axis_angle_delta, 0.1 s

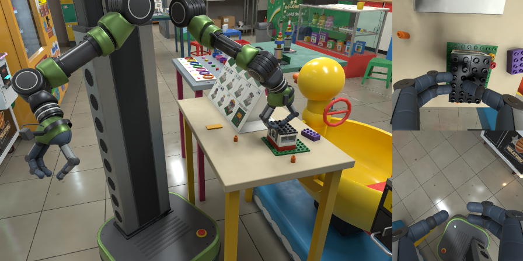R 186 -382 119, 25 -34 -91, -86 -51 -4, 30, tips 0 -24 130, 12 23 131, -12 23 131. L 375 309 75, 1 1 -100, 52 85 1, 15, tips 0 16 127, 12 -16 130, -12 -16 130. Base. Camera 861 -495 542, -67 58 -46, 67 74 -3

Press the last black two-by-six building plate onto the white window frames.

right position: 0.1 0.1 0.0; rotation: -0.41 0.91 0.02 0.2; gripper: 3.0; thumb: 0.0 0.0 0.0; index: 0.0 0.0 0.0; middle: 0.0 0.0 0.0
left position: -0.2 -0.1 -1.5; rotation: -0.60 0.80 0.07 0.8; gripper: 0.0; thumb: 0.0 -1.2 -0.5; index: 0.0 1.0 -0.3; middle: 0.0 1.0 -0.3
base: 0.0 0.0 0.0
